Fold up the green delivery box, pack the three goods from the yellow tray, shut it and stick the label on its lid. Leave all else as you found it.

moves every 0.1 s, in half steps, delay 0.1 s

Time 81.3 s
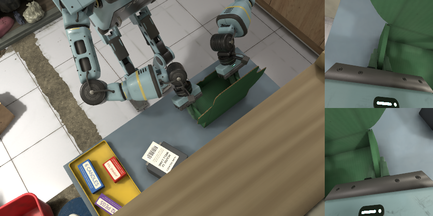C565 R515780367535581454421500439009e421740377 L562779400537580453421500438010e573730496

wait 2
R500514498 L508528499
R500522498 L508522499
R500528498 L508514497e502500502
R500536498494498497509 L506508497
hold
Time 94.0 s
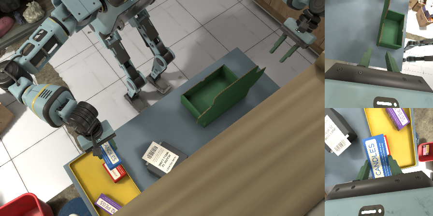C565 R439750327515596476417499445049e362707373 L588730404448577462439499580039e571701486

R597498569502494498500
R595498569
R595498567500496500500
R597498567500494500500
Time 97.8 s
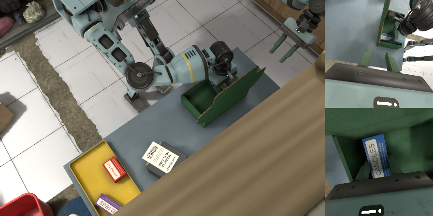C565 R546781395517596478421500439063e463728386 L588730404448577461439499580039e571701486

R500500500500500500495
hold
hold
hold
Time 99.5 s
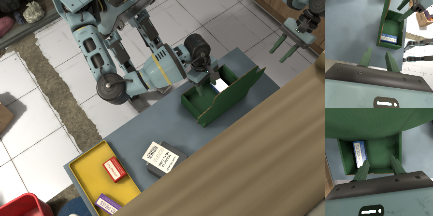C565 R520752381524595478432501427062e433716364 L588730404448576461439499580039e571701486

R395492434496480498500
R397494434496482498500
R399496428498484498500
R406496423498488498503e375482504
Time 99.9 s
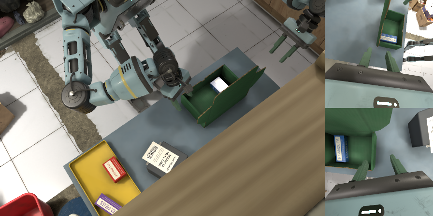C565 R497750367530593479443500418062e404715360 L588730404448576461439499580039e571701486

R413500414498494498500e392480512
R418502406500498500496e408482516
R424506405
R427506401
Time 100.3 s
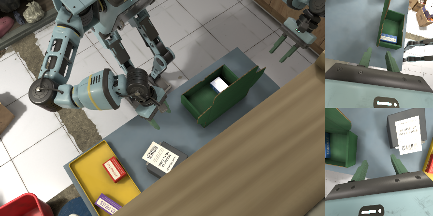C565 R478750348532593480447500415060e384712364 L588730404448576461439499579039e571701486

R427506401
R427504401
R427504401
R427506401
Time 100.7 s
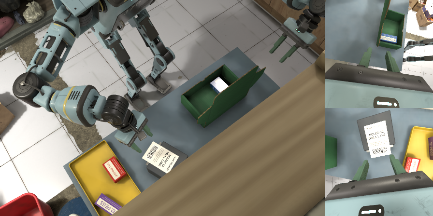C565 R462751326532593480447500415060e374710367 L588730404448576461439499580039e571701486

R427506401
R427506401e496492502
R427506401
R426508403
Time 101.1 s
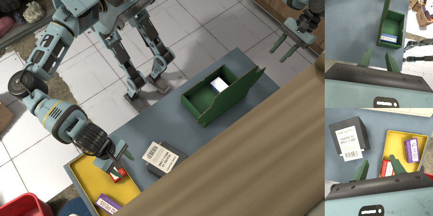C565 R446752304532593480447500415060e374709367 L588730404448577461439499580039e571701486

R429524412
R436538422
R450542442
R468536466
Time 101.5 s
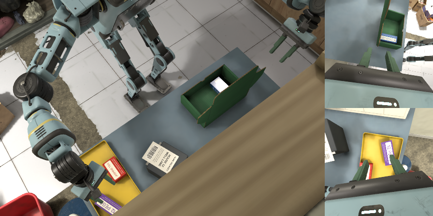C565 R430758286532593480447500415060e380711365 L588730404448577461439499579039e571701486

R485520486
R496508496
hold
R502500500
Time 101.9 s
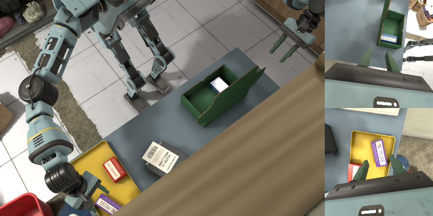C565 R428762283532593480447500415060e381712365 L588730404448577461439499580039e571701486

hold
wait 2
R500498500
hold
hold
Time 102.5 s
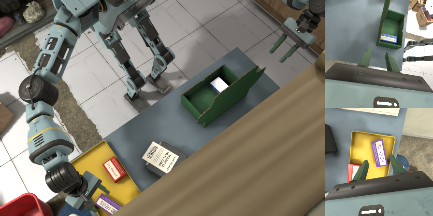C565 R428762283531593480447500415060e381712365 L588730404448576461439499580039e571701486

hold
R509518495
R517538492
R521550488
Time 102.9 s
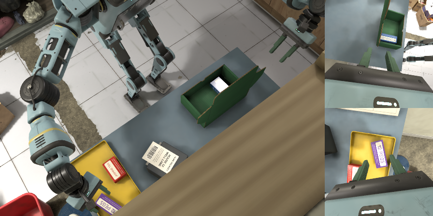C565 R429766282531593480447500415060e384714364 L588730404448577461439499580039e571701486

R519552488
R513546493
R504538498
R500534500
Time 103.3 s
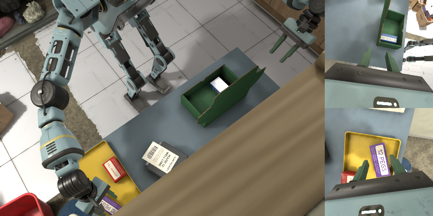C565 R432775280531593480447500415060e389718363 L588730404448577461439499580039e571701486

R500530500e506506499
R500518500
hold
hold
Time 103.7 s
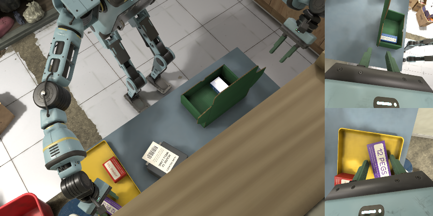C565 R432780280531593480447500415060e390719363 L588730404448577461439499580039e571701486

R500498500500500500495
R500500500
hold
hold
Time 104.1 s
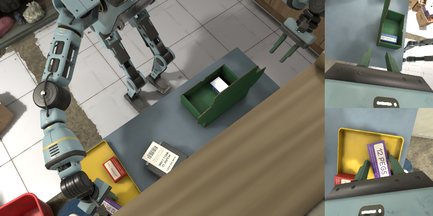C565 R432780280531593480447500415055e390719363 L588730404448576461439499580039e571701486

R500500500500500500489
hold
R500500500500500500494
hold
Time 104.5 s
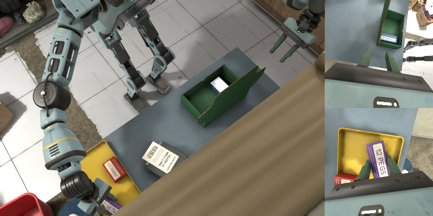C565 R432780280531593480447500415045e390719363 L588730404448576461439499580039e571701486

R500500500500500500492
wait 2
R500480500500500500504
R502458502
R505436513
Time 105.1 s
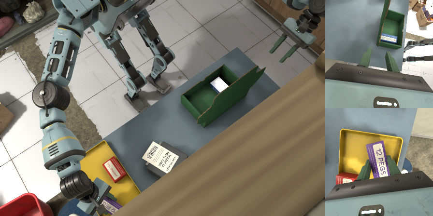C565 R432775280531593480447499415044e389717363 L588730404448577461439499580039e571701486

R511422525
R519412542
R527410561
R540426577502504500500
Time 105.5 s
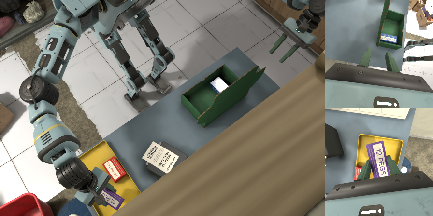C565 R436757289531593479446499416044e378711365 L588730404448576461439499580039e571701486

R553450586502508500500e462476514
R562474594502512500500
R566490596502514498500
R570498596500514498500
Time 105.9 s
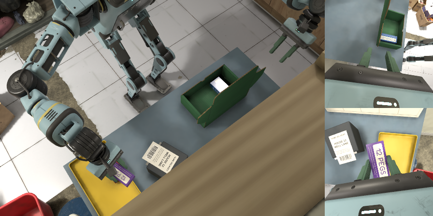C565 R449750309529593477439500421044e372708368 L588730404448576461439499580039e571701486

R570498596500514500500
R572498597502512500500
R570498594502512500500
R568498594500514500500
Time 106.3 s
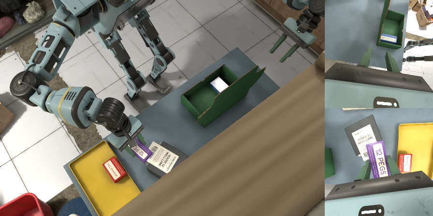C565 R464750330527593474432500427044e377710366 L588730404448577461439499580039e571701486

R568498596500514500500e554508482
R570498594500514500500e565510481
R572498593500514498500e583510481
R577502587502512500500
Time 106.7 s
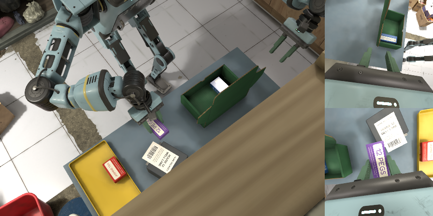C565 R480749351524593471424500435044e391712362 L588730404448577461439499580039e571701486

R585502584502510500500
R592504575
R597506567
R600506562e613506513
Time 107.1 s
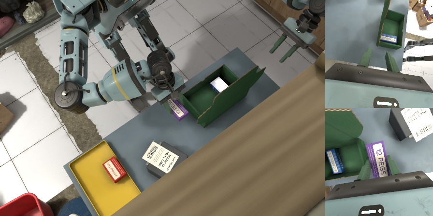C565 R499750367523593471421500438044e416716361 L588730404448577462439499580039e571701486

R598508557e608502520
R585518546e588508524
R567526532e566512524
R546532517
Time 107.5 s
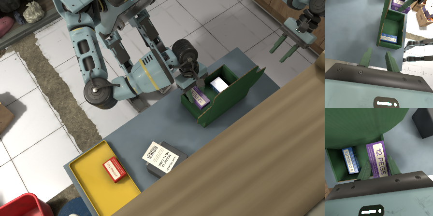C565 R518754377522593471421500438044e436718366 L588730404448576461439499580039e571701486

R529532507
R514520504
R504506500
hold
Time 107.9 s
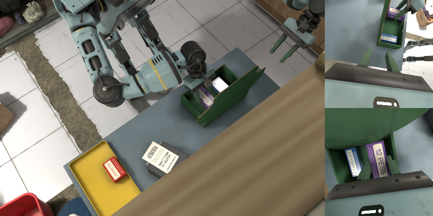C565 R522759378523593471421500438044e439720367 L588730404448577461439499580039e571701486

hold
R502516498
R504534496
R502548496
R500556498
